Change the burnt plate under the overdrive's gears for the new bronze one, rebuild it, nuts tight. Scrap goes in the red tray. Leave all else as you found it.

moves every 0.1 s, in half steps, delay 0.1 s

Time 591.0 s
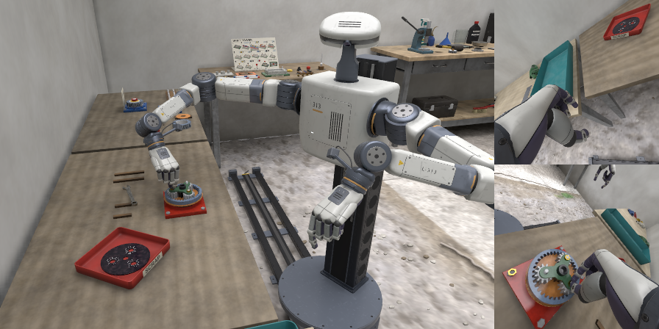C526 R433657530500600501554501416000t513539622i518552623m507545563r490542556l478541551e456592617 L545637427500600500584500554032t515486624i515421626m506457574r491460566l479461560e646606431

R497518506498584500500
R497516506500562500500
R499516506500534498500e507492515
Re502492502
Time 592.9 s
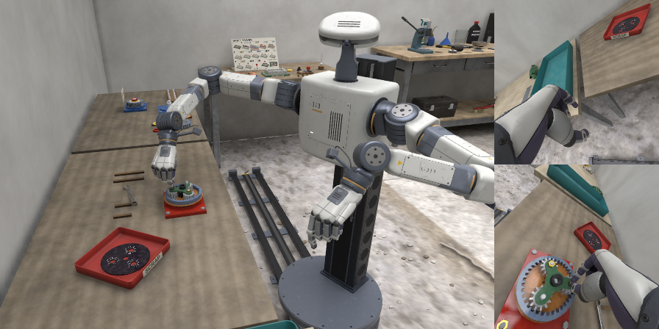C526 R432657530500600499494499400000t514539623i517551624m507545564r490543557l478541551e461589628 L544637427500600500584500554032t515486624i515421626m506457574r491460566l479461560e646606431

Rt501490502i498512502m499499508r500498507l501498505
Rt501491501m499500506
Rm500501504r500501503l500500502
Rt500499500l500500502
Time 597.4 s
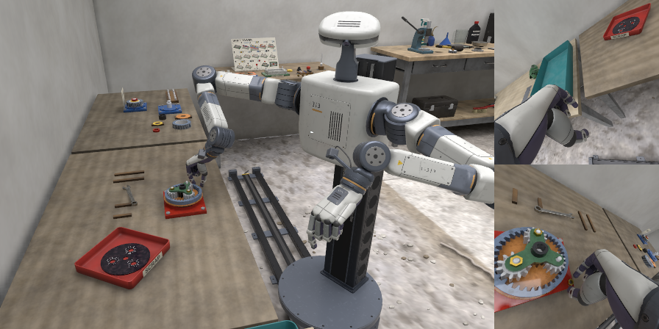C526 R451668555500600500411500545010t515529625i515564626m507544574r490540566l478539560e456587617 L544637427500600500584500554032t515486624i515421626m506457574r491460566l479461560e646606431

R500510498
R500504500500504500500
hold
R500500500
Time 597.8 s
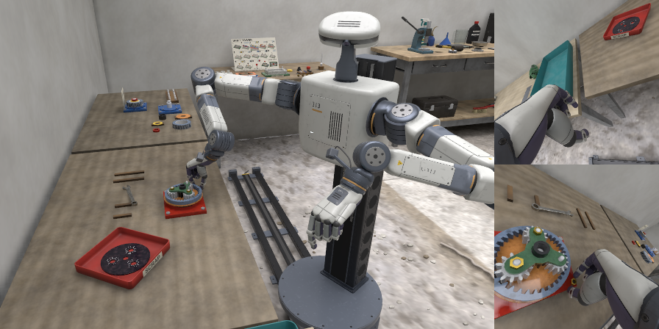C526 R451670554500600500413500549010t515529625i515564626m507544574r490540566l478539560e456588615 L544637427500600500584500554032t515486624i515421626m506457574r491460566l479461560e646606431

hold
Rt500506500i501494500
hold
Rt500506500i501494500
Rt500502499i500497499
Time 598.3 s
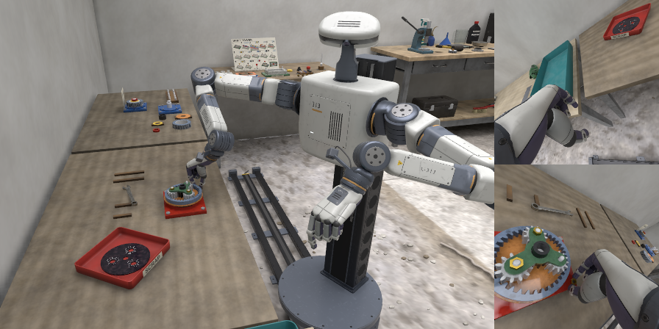C526 R451670554500600500413500549003t515534625i516560626m507544574r490540566l478539560e456588614 L544637427500600500584500554032t515486624i515421626m506457574r491460566l479461560e646606431

Rt501505498i501493497m500500498r500500499l501500498
Rt501507497i502491496m500500497r500500497l501500497
Rm500500497
Rt500508498i501492498m500500497r500500497l501500497
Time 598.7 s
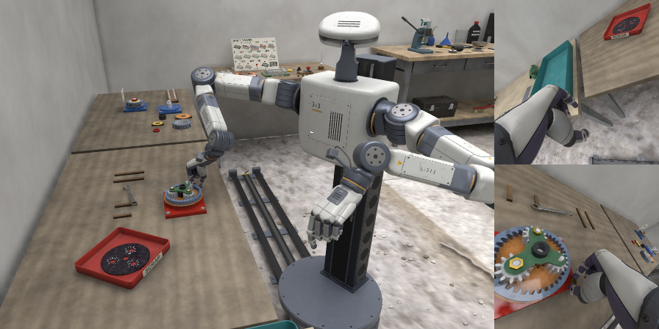C526 R451670554500600500413500549002t515535624i516558625m507544572r490540564l479539558e456588614 L544637427500600500584500554032t515486624i515421626m506457574r491460566l479461560e646606431

Rm500500497r500500497
Rt501508498m500500497l500500498
R500494500m500500497r500500497l500500498
R500482500
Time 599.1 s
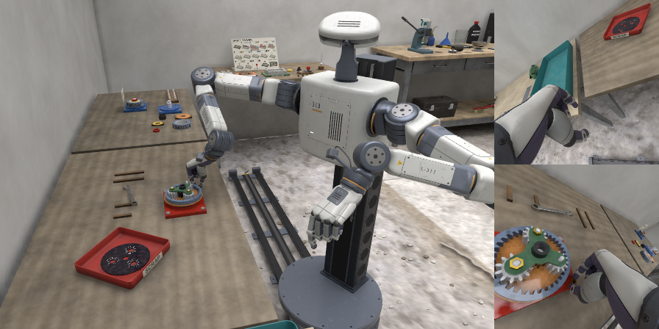C526 R451670554500600500413500549001t515535624i516558625m507544568r490540561l479539555e456588614 L544637427500600500584500554032t515486624i515421626m506457574r491460566l479461560e646605431

R500462500m500500497r500501497l500501498
R500438500
R497430495500482500500m500500497l500501498
R492440486500448500500r499501498
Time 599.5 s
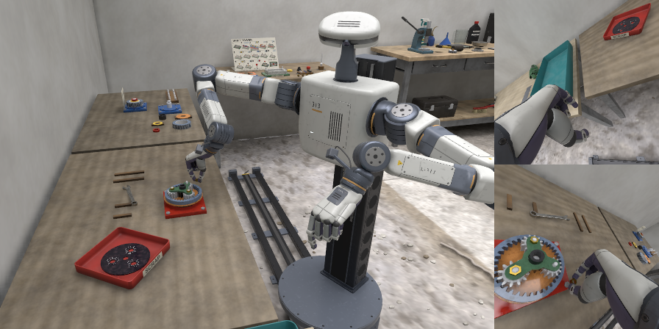C526 R451661554500600500412500548001t515535624i516558625m507544565r490541558l479540553e457586617 L544637427500600500584500554032t515486624i515421626m506457574r491460566l479461560e646606431

R488462478500416500500
R483480471500394500500m500501499l500501499
R481492470500384500500
R481496470500384500500r500502499
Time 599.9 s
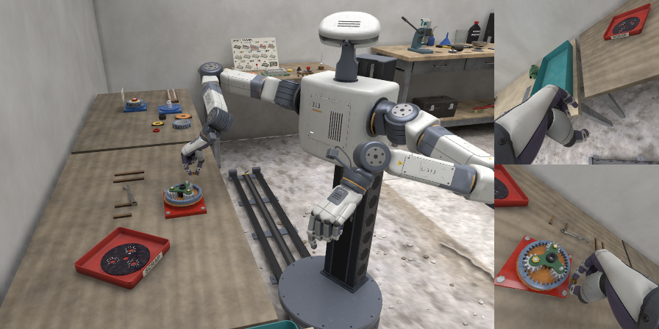C526 R448654549500600501400500492002t515535624i516558625m507545563r490542556l478541551e462585630 L544637427500600500584500554032t515486624i515421626m506457574r491460566l479461560e646605431

R481496470498390500500
R483498471498398500500
R484500475498408500500
R487508482498432500500
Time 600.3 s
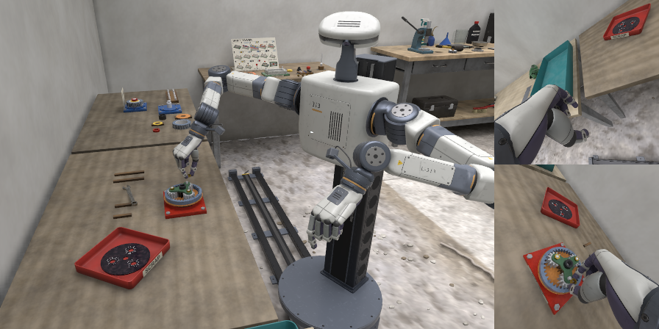C526 R445653544500600501431501427002t515535624i516558625m507545563r490543556l478542551e469591643 L544637427500600500584500554032t515486624i515421626m506457574r491460566l479461560e646605431

R492514488496458499500
R497514495498482500500
hold
hold
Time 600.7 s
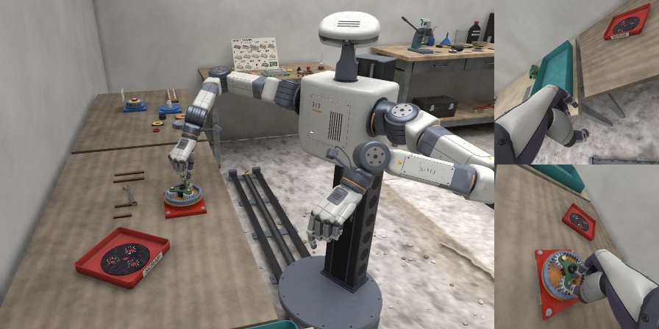C526 R443655542500600500453500412002t515535624i516558625m507545563r490543556l478542551e470591643 L544637427500600500584500554032t515486624i515421626m506457574r491460566l479461560e646606431

hold
hold
hold
R502500500
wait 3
R500506500i501491497
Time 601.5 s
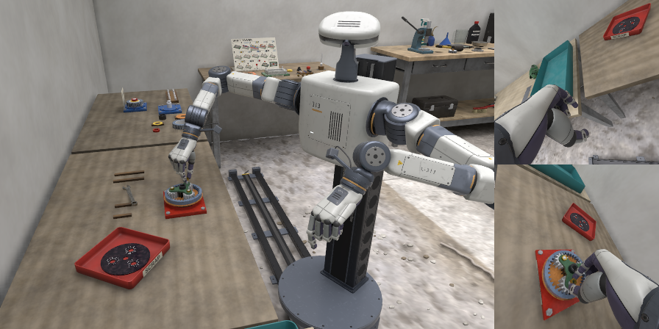C526 R444656542500600500453500412002t515535624i516558625m507545563r490543556l478542551e470591643 L544637427500600500584500554032t515486624i515421626m506457574r491460566l479461560e646606431

R500510500t501509497
R500512500
R498510500500504500500
R498506500500522500500
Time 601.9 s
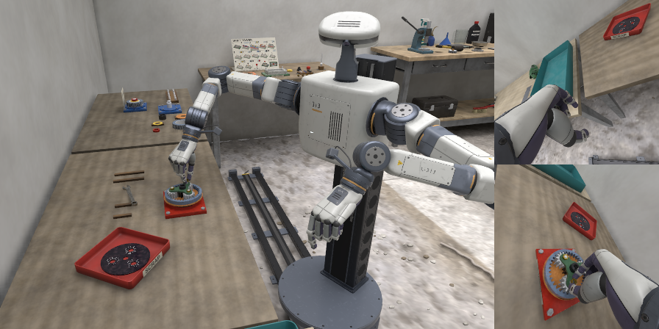C526 R444657542500600500452500412002t515535624i516558625m507545563r490543556l478542551e470592643 L544637427500600500584500554032t515486624i515421626m506457574r491460566l479461560e646606431

R500504500500546500500
R500502500500572500500
R500502500500592500500
R500502500500604500500
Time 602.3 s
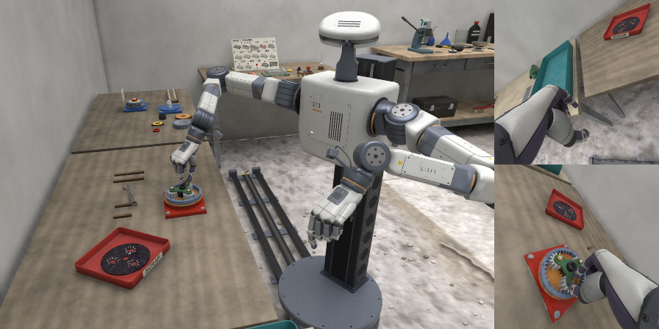C526 R443658542500600500425500434002t515535624i516558625m507545563r490543556l478542551e468591641 L544637427500600500584500554032t515486624i515421626m506457574r491460566l479461560e646605431

R500502500500614500500
R500502500500620500500
R500502500502624500500
R500502500502622500500
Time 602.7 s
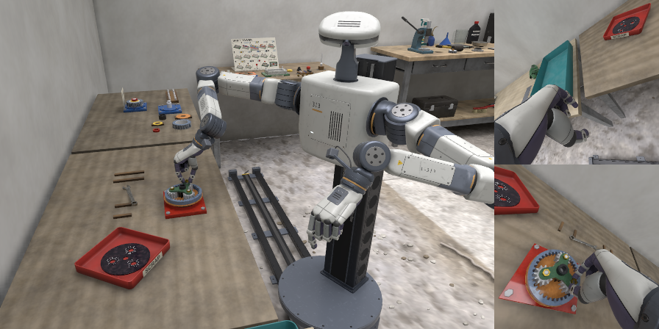C526 R443658542500600499400500506002t515535624i516558625m507545563r490543556l478542551e459589624 L544637427500600500584500554032t515486624i515421626m506457574r491460566l479461560e646606431

R502502500502622498500e474498392
R504502501502620498500e485476400
R502500500502622498500e492464405
R502500500502624498500e499458423
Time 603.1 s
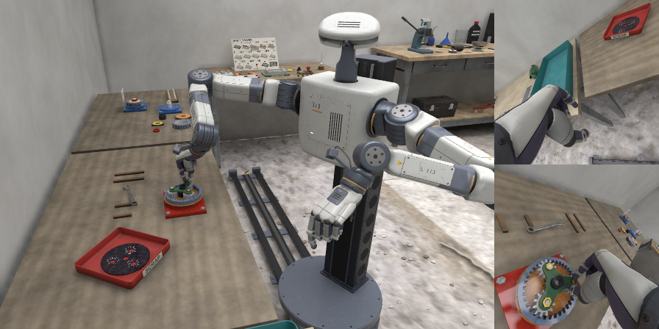C526 R444658542500600499436500577002t515535624i516558625m507545563r490543556l478542551e453587603 L544637427500600500584500554032t515486624i515421626m506457574r491460566l479461560e646606431

R502500500500624498500
R502500500500622500500e499504467
R502500500500622498500
R502500498500620498500
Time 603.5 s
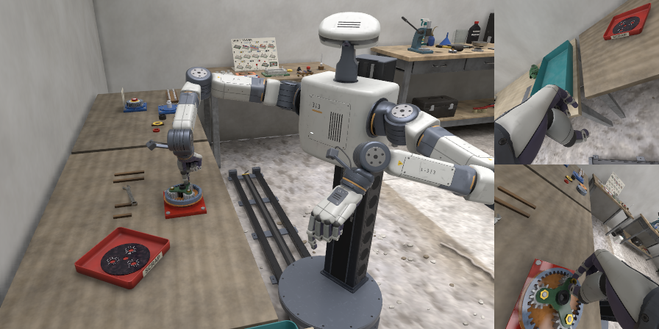C526 R444658542499600500515500599002t515535624i516558625m507545563r490543556l478542551e453583591 L544637427500600500584500554032t515486624i515421626m506457574r491460566l479461560e646606431

R502500498500620500500
R502500498500620500500
R502500500500622500500e501508551
R502500498498620500500
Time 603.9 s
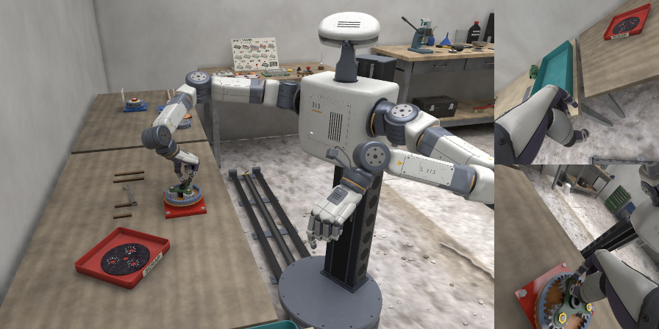C526 R444658542500600500583500556002t516534624i516558625m507545563r490543556l478542551e453587594 L544637427500600500584500554032t515486624i515421626m506457574r491460566l479461560e646606431

R500500498500622500500
R500500500498620500500
R500500500500622500500
R500500500500620500500
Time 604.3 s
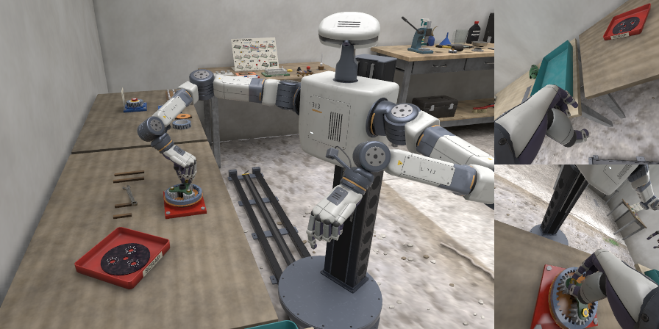C526 R444658541500600500597500476002t515534624i516557625m507545563r490543556l478542551e454589609 L544637427500600500584500554032t515486624i515421626m506457574r491460566l479461560e646606431

R500500500500620500500
R500500500498616502500
R500500500498610502500
R500500502500598502500
